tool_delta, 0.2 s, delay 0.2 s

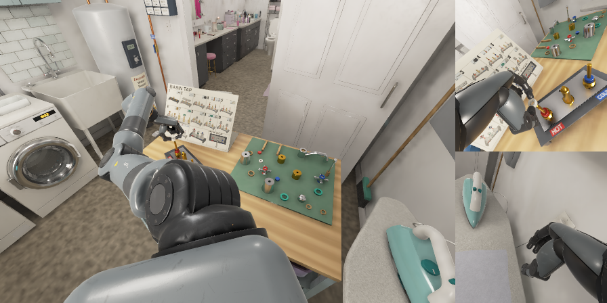R 519 441 -205, 0 100 0, 92 0 40, 34, tips 17 21 123, 26 72 125, 6 72 125, -15 72 121. L -251 532 664, 6 99 -9, -84 0 -55, 6, tips 17 -30 107, 25 -60 109, 6 -44 68, -13 -42 61. Base. Head 77 43. Camera 1550, 0 68 74, 100 0 0

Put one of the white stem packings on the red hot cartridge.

R500500500500500500501t500500500i500500500m500500500r500500500 L499499506501500491494t501498499i500503498m500500499r500500499
